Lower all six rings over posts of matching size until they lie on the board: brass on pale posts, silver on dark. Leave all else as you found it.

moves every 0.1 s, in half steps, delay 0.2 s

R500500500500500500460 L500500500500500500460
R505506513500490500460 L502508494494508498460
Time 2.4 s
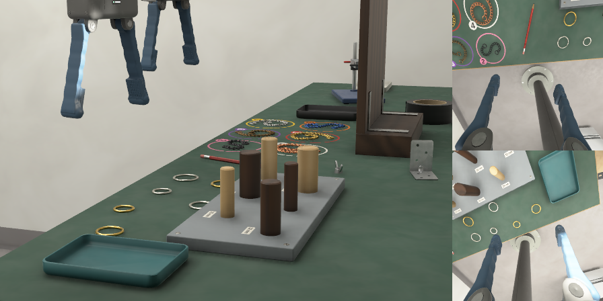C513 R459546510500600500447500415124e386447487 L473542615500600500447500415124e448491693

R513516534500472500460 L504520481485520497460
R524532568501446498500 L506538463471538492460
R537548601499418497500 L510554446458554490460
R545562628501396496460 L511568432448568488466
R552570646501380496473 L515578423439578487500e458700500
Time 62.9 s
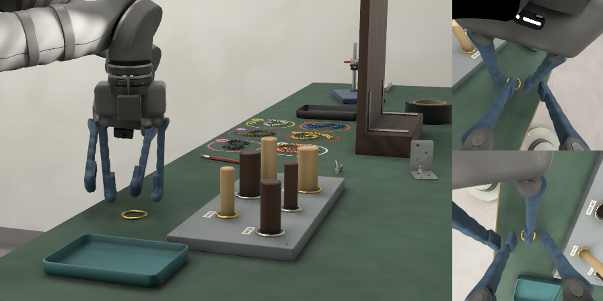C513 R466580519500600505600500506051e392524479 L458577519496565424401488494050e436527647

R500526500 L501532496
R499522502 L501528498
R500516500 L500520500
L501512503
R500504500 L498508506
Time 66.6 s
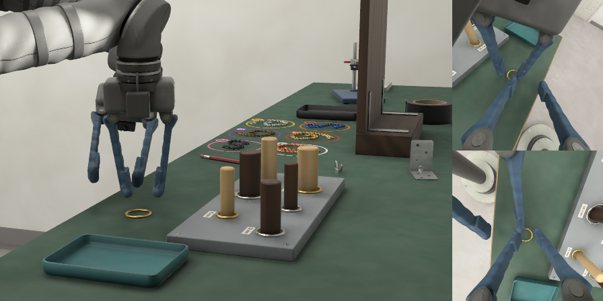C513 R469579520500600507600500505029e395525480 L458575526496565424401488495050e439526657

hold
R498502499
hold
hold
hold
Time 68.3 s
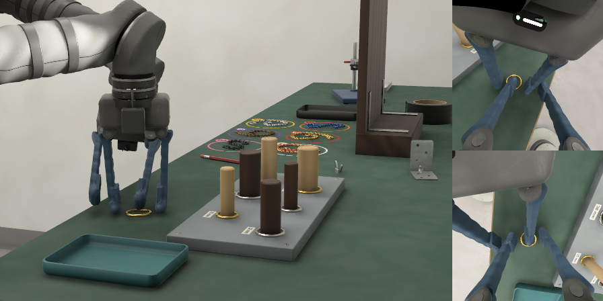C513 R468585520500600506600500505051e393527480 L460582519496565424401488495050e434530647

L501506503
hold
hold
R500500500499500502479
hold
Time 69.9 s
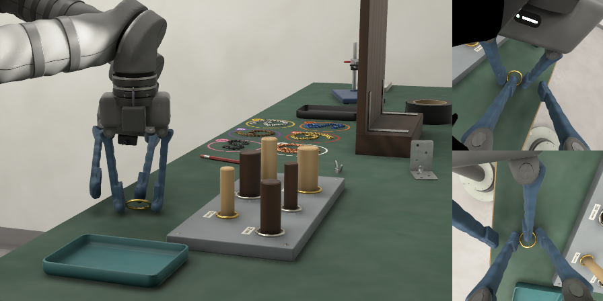C513 R468584520500600506600500505038e393526480 L459579524497565424401488494050e437529653

R617438584546528493500 L493434573
R631440596553530490500e580540560 L495428574
R638442603556532490500e581544569 L494428569
R638444603554532489500e576544572 L495438560
R636446602554534489500 L495448545
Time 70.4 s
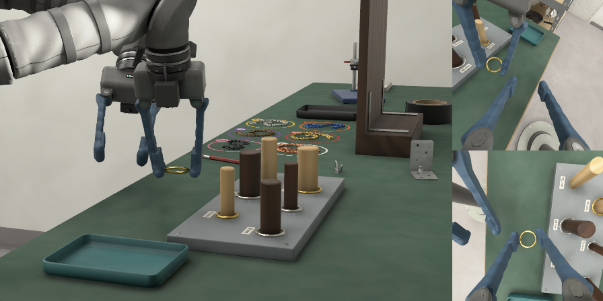C513 R485572531505596528600497491038e405529486 L459568538497565424401489494050e444522669

R628450596551532489500 L497464532
R616460585546530490500 L497480518
R594480568537524492500 L499492509
R566504546526518494500
R538518526
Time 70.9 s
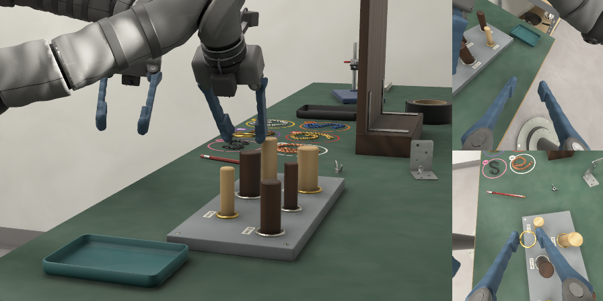C513 R510562550519580557595499470038e419535501 L458558547497565424401488494050e446516679

hold
R507510505
hold
R500502500501500498500
hold
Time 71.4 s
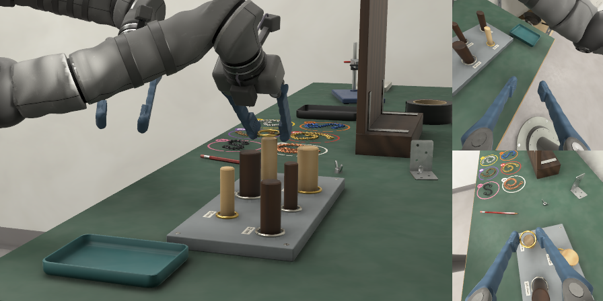C513 R519563556526572564593500463038e422539506 L458558548496565424401488494050e446516679

L500500500
hold
R500502500
R501504498
R501510498
R500516500
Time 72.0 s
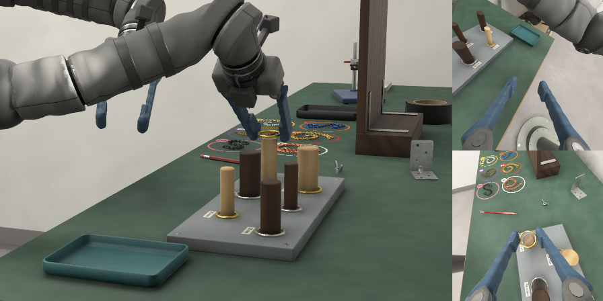C513 R519563556526572564593499463038e422540506 L458558547496565424401488495050e446516679

R500524500497500501500
R500534500496500502500
R500544500487500505500
R500554500476500510500
R500556500464500514500
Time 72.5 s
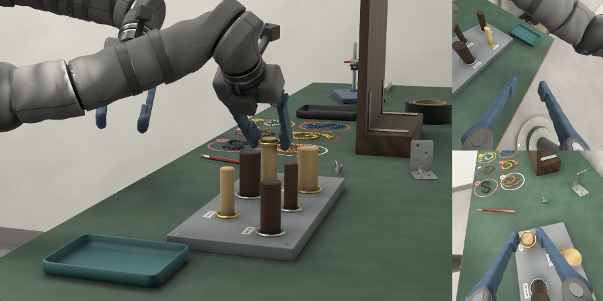C513 R519567556526573564593500463038e422541507 L458558547496565424401488495050e446516679

R500556500460500516500
R499546497462502513500
R499536497470502511500
R499524497478500507500
hold
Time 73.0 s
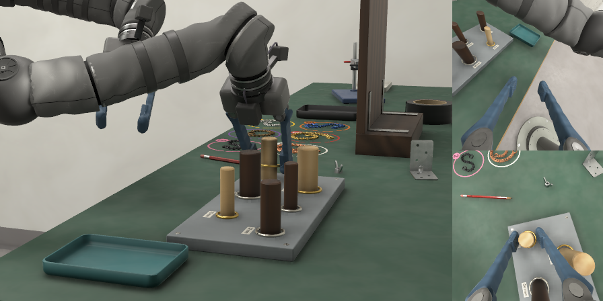C513 R519578556519587546593500463038e426539510 L458558548496565424401488494050e446516679

R500506500493500503500
hold
hold
hold
R500500500500500500510
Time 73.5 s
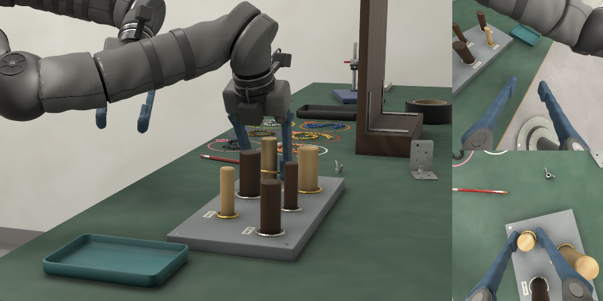C513 R519580556516590539593499462038e428538512 L458558547496565424401488495050e446516679

hold
hold
hold
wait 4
R500480500
R500458500
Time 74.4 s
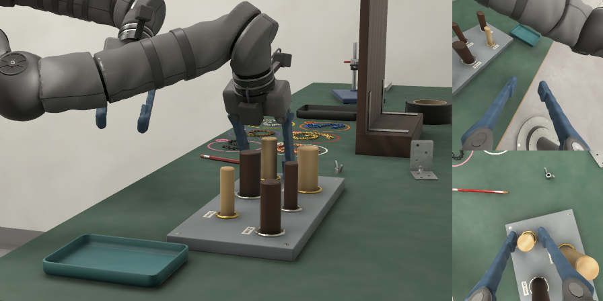C513 R519580556516591539593499462048e428538512 L458558548496565424401488495050e446516679

R499424497
R496400488
R488390468
R479390446e496448461
R473406430
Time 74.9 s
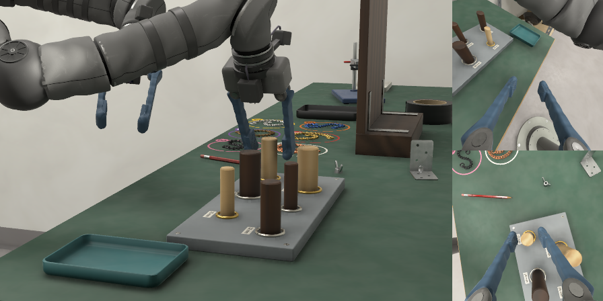C513 R519569555517590539593499462048e430534510 L458558548496565424401488495050e446516679

R471422426
R474442436
R479458449
R487474469
hold
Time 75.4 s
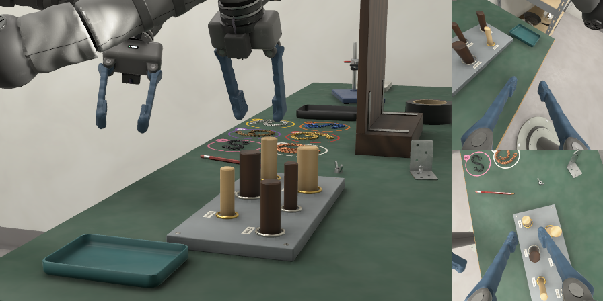C513 R514552543517590539593499462048e427525502 L458558547496565424401488495050e446516679

R497496493
hold
hold
hold
hold
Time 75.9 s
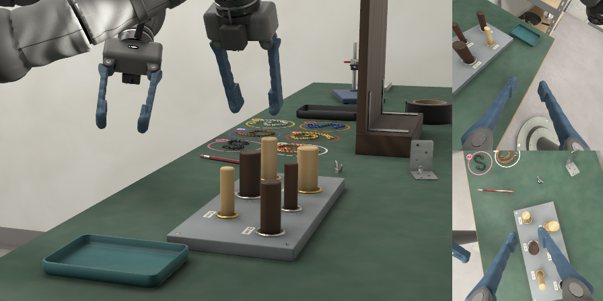C513 R512550540517590539593499462048e426522500 L458558548496565424401488494050e446516679

hold
hold
hold
hold
hold
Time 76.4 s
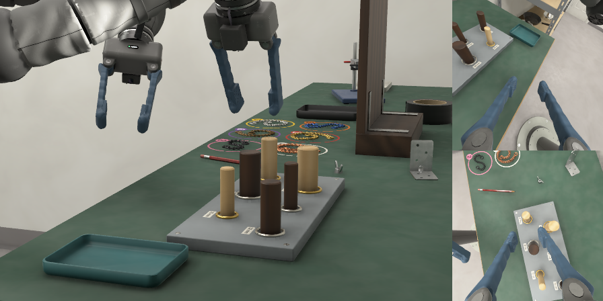C513 R512550540516591539593499462048e426522500 L458558547496565424401488495050e446516679

hold
hold
hold
hold
hold
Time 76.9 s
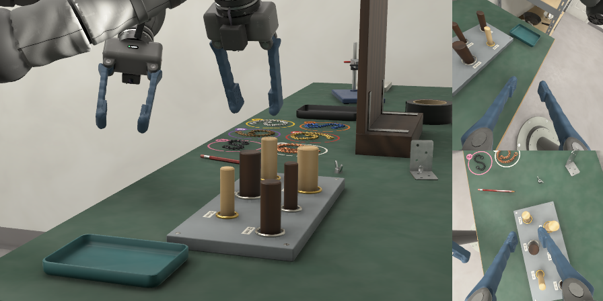C513 R512550540516591539593499462048e426522500 L458558547496565424401488495050e446516679

done
